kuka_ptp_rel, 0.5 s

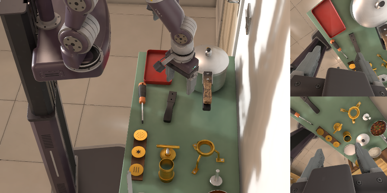R joints 21 11 17 116 1 36 -63, 363 -301 395, -1 1 -100, 67 -74 -1, 72. L joints -22 22 18 119 -1 23 60, 358 72 328, -1 1 -100, 60 -80 -1, 80. Torso joints 968. Base. Camera 185 -1315 1534, 4 65 -76, 100 -9 -2

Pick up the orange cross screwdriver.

R: PTP_REL {A1 3.25, A2 3.00, A3 0.04, A4 -2.97, A5 -0.01, A6 0.03, A7 -10.08}
R: GRIP(69.0)
L: PTP_REL {A1 -17.42, A2 12.82, A3 6.03, A4 -6.58, A5 0.20, A6 -12.20, A7 37.43}
L: GRIP(75.0)
